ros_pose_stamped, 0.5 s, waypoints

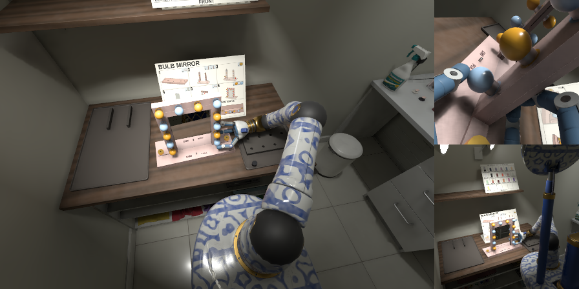R 529 54 69, -7 99 -12, 97 10 22, 46, tips 0 -56 146, 6 18 139, -9 15 140. Base. Head -10 55. Camera 11 139 756, 56 -10 -82, -17 -99 0
pose: {position: {x: 0.5288, y: 0.0540, z: 0.0692}, orientation: {x: -0.446, y: -0.602, z: -0.502, w: 0.434}}
gripper: {position: 0.0457}
thumb: {thumb_x: 0.0000, thumb_y: -0.0561, thumb_z: 0.1462}
index: {index_x: 0.0062, index_y: 0.0179, index_z: 0.1391}
middle: {middle_x: -0.0089, middle_y: 0.0149, middle_z: 0.1402}
base: {forward: 0.0000, left: 0.0000, turn_left: 0.000}
head: {pan: -0.171, tilt: 0.964}

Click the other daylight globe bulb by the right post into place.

pose: {position: {x: 0.5365, y: 0.0556, z: 0.0780}, orientation: {x: -0.414, y: -0.625, z: -0.520, w: 0.409}}
gripper: {position: 0.1040}
thumb: {thumb_x: 0.0000, thumb_y: -0.0774, thumb_z: 0.1458}
index: {index_x: 0.0515, index_y: 0.0322, index_z: 0.1457}
middle: {middle_x: -0.0473, middle_y: 0.0283, middle_z: 0.1462}
base: {forward: 0.0001, left: 0.0001, turn_left: 0.000}
head: {pan: -0.169, tilt: 0.964}
